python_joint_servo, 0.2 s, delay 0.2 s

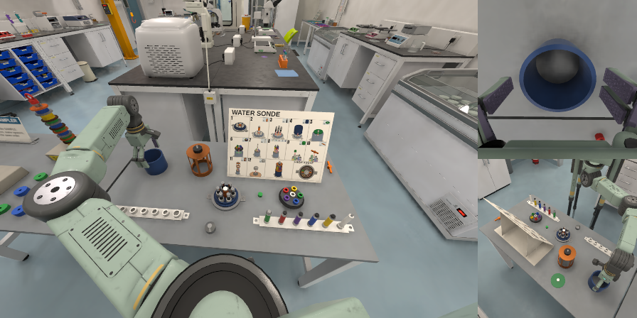R joints -52 94 88 61 87 93 99, 836 241 76, 1 0 -100, -95 31 0, 120. Torso joints 609. Base. Camera 235 -20 581, 69 -17 -71, -24 -97 0
arm.servo_j([-0.908, 1.648, 1.539, 1.060, 1.523, 1.631, 1.733])
arm.gripper.move(0.120)
torso.move(0.609)
base.move(0.000, 0.000, 0.000)

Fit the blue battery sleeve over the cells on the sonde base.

arm.servo_j([-0.915, 1.598, 1.570, 1.077, 1.552, 1.578, 1.725])
